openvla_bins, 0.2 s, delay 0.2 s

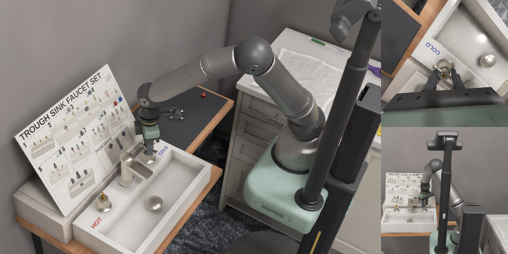R -138 66 1719, -7 72 69, 24 68 -69, 33. Camera 1382, 7 -72 -69

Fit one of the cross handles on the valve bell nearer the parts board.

128 127 127 128 128 128 53
